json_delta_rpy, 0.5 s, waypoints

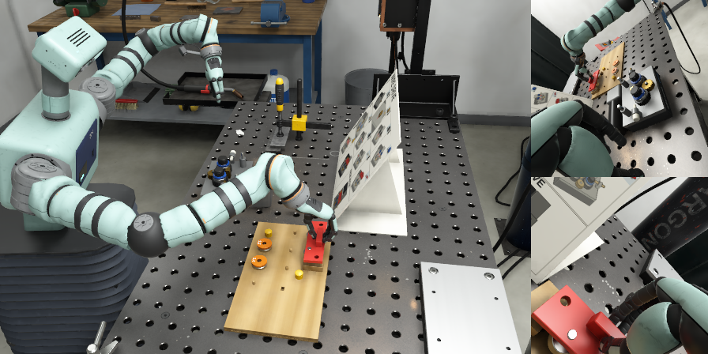R 733 -258 61, 0 0 -100, 98 -20 0, 9, tips 13 27 104, 18 49 105, 3 50 105. L 469 246 192, 0 0 -100, -36 93 0, 18, tips 12 -18 104, 13 -61 106, 5 -36 62. Camera 640 -1134 814, -2 83 -55, 100 -1 -5

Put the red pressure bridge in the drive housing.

{"right": {"position": {"x": -33.6, "y": 46.3, "z": 81.7}, "grip": 0.00, "thumb": {"thumb_x": 1.0, "thumb_y": 12.6, "thumb_z": -4.5}, "index": {"index_x": -0.7, "index_y": -8.8, "index_z": -3.4}, "middle": {"middle_x": 0.2, "middle_y": -4.2, "middle_z": -1.6}}, "left": {"position": {"x": -0.9, "y": 0.5, "z": 0.5}, "rotation": {"roll": 0.0, "pitch": -0.1, "yaw": 0.0}, "thumb": {"thumb_x": -0.2, "thumb_y": 0.0, "thumb_z": 0.0}, "index": {"index_x": -0.1, "index_y": 0.1, "index_z": 0.0}, "middle": {"middle_x": -0.1, "middle_y": 0.0, "middle_z": 0.2}}}
